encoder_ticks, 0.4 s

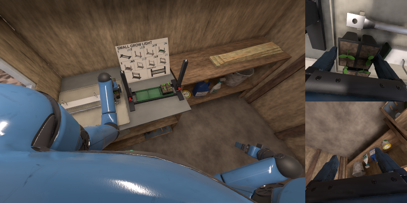R joints 54 -8 131 18 -103 -37, 332 -452 120, 42 -7 -91, 17 98 0, 94. L joints 28 15 94 -1 -94 5, 518 455 55, 22 14 -97, -55 84 0, 94. Torso joints 682. Base. Camera 95 19 792, 49 14 -86, 27 -96 0
2664,1953,3539,2249,871,1627,94,2368,2218,3114,2034,982,2103,94,682,0,0,2048

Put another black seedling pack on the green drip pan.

2664,1953,3539,2249,872,1627,94,2368,2218,3108,2034,989,2103,54,682,0,0,2048
